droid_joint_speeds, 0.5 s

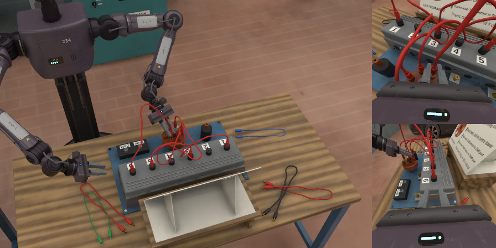R joints 85 23 -113 63 -10 43 -110, 625 47 203, 2 87 -49, 100 -2 0, 23. L joints 21 88 -64 124 9 -50 -85, 483 388 146, 76 26 -59, 32 -95 0, 14. Torso joints 800. Base. Camera 1625 47 1590, -61 22 -76, 33 94 1

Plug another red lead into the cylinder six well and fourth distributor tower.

[0.00, -0.01, 0.00, -0.01, 0.00, 0.00, 0.00, 0.80, -0.05, -0.12, -0.05, -0.12, 0.18, 0.04, -0.15, 1.00, 0.000, 0.000, 0.000, 0.000]
